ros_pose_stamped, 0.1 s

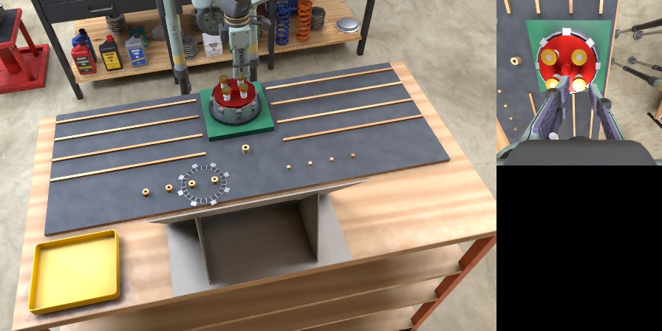R 510 29 161, 0 0 -100, -100 0 0, 31. Base. Camera 1438 -110 926, -60 10 -79, 20 98 -3
pose: {position: {x: 0.5101, y: 0.0290, z: 0.1608}, orientation: {x: 0.708, y: -0.706, z: -0.002, w: 0.001}}
gripper: {position: 0.0309}
base: {forward: 0.0000, left: 0.0000, turn_left: 0.000}

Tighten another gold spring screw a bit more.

pose: {position: {x: 0.5101, y: 0.0290, z: 0.1498}, orientation: {x: 0.708, y: -0.706, z: -0.002, w: 0.001}}
base: {forward: -0.0001, left: 0.0000, turn_left: 0.000}
